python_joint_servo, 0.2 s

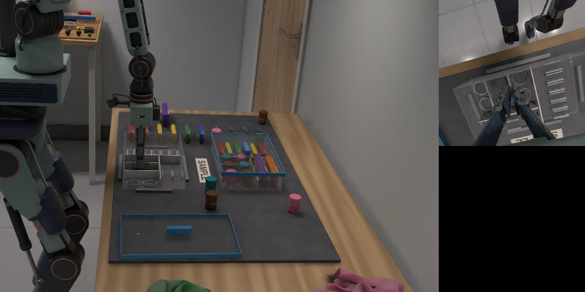R joints 39 37 8 132 -25 12 -9, 322 -180 52, 1 0 -100, 0 100 0, 7. Torso joints 407. Base. Camera 298 -1783 822, 14 90 -41, 99 -12 8
arm.servo_j([0.683, 0.645, 0.140, 2.312, -0.431, 0.201, -0.149])
arm.gripper.move(0.007)
torso.move(0.407)
base.move(0.000, 0.000, 0.000)

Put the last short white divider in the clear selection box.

arm.servo_j([0.695, 0.625, 0.155, 2.317, -0.426, 0.218, -0.155])
arm.gripper.move(0.017)
